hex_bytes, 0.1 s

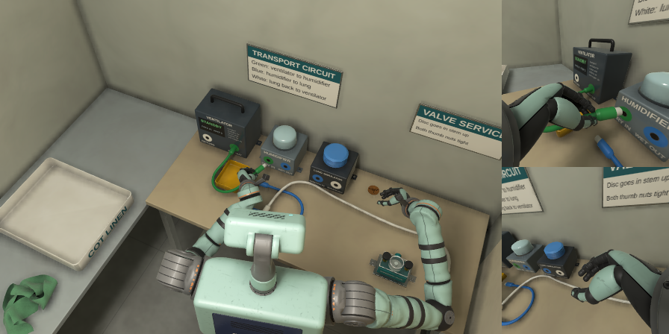R 399 1318 855, -70 66 29, 51 17 84, 23, tips 13 22 104, 20 57 106, 5 57 105. L -29 1450 1063, 45 66 60, 77 5 -63, 7, tips 13 -30 105, 21 -48 106, 6 -51 106. Base. Camera 1569, -2 80 60, 100 3 0

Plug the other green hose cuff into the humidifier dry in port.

800800800800800800B868008008008008008008008008007F47E889D8717C976CFFF800800800800800800800800800800800800
